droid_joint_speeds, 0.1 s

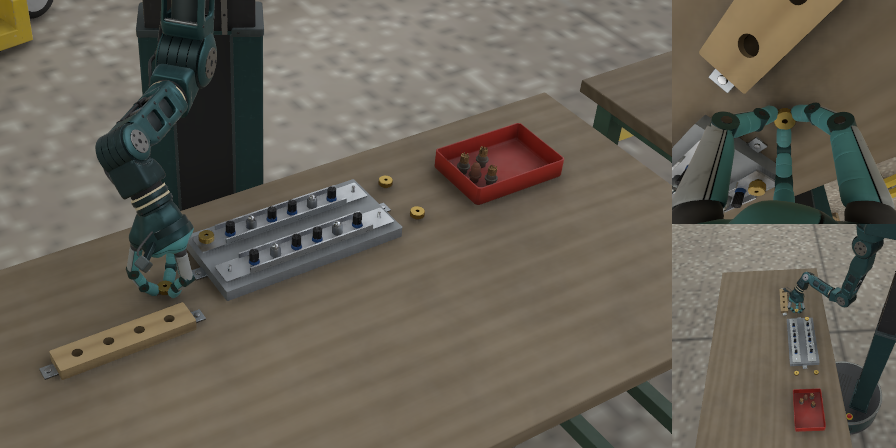R joints 20 3 92 37 -79 112, 429 -57 17, 0 0 -100, -70 -72 0, 19, tips 0 -17 152, 16 9 152, -15 9 152. Torso joints 813. Base. Camera 1784 60 1229, -77 9 -63, 8 100 4

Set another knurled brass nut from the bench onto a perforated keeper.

[0.02, 0.05, 0.24, 0.05, -0.41, -0.05, 0.97, 0.000, 0.000, 0.000, 0.000, 0.000, 0.000, 0.000, 0.000, 0.000, 0.000, 0.000, 0.000, 0.00]
